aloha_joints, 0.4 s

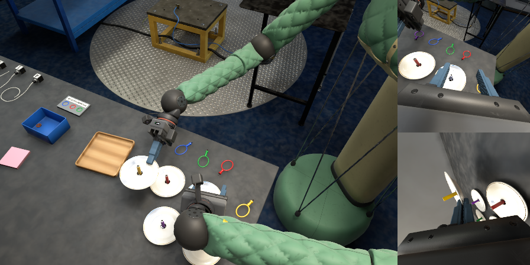R joints 32 14 -39 81 66 -36 57, 910 88 110, 51 78 -36, -27 -25 -93, 3. L joints 50 46 -64 82 -59 83 -93, 754 232 133, -39 -74 -55, -89 45 3, 62. Torso joints 836. Camera 879 631 887, -14 -62 -77, -98 22 0
[0.877, 0.805, -1.117, 1.430, -1.030, 1.442, -1.627, 0.57, 0.560, 0.243, -0.689, 1.411, 1.153, -0.628, 0.989, 0.02, 0.836]

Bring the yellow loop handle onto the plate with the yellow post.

[0.888, 0.790, -1.158, 1.398, -1.049, 1.661, -1.826, 0.57, 0.560, 0.243, -0.688, 1.412, 1.155, -0.626, 0.986, 0.00, 0.836]
